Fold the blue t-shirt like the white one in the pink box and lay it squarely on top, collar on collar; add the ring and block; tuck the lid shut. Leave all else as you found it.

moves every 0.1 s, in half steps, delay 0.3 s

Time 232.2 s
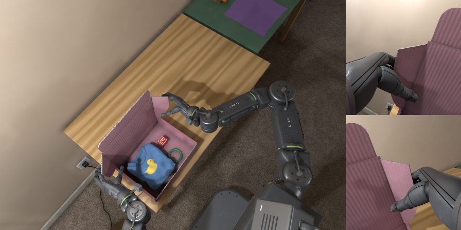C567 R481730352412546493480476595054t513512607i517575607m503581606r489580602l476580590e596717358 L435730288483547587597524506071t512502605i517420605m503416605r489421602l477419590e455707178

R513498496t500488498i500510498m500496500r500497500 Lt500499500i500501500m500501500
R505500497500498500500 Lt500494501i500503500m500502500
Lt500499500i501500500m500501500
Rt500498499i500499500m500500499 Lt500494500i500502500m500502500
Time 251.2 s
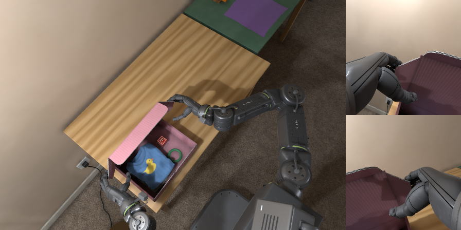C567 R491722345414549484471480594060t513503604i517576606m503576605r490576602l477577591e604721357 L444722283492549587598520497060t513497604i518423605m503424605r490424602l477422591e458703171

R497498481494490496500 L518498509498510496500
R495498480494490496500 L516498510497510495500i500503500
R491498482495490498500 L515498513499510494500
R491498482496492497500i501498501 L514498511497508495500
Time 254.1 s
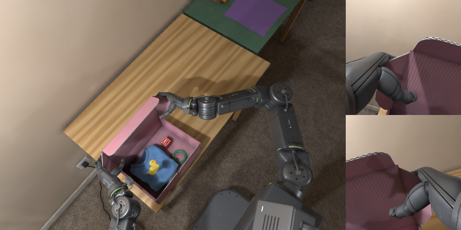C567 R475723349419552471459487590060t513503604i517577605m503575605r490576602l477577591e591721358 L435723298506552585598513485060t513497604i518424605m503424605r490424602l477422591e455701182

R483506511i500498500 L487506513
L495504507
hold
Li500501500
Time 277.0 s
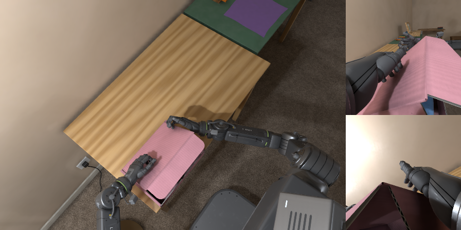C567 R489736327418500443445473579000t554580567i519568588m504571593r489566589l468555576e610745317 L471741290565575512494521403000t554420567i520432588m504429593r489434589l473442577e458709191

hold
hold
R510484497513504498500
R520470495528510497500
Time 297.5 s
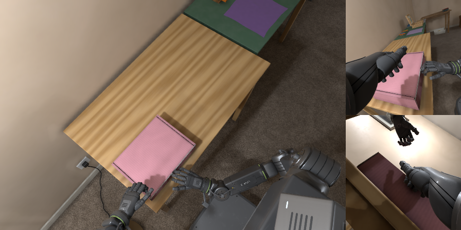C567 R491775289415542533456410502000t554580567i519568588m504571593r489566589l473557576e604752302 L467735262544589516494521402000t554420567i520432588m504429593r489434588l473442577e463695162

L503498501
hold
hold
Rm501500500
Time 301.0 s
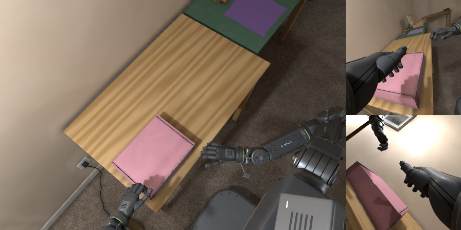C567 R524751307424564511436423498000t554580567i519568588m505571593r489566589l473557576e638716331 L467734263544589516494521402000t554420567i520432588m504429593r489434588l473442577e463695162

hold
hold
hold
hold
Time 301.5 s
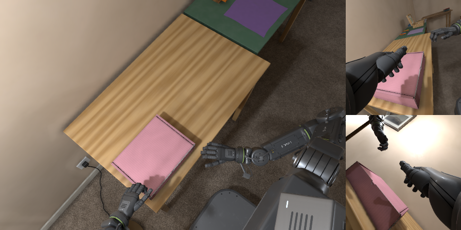C567 R524751306424564511436423498000t554580567i519568588m505571593r489566589l473557576e638717330 L467734263543589516494521402000t554420567i520432588m504429593r489434588l473442577e463695162

done
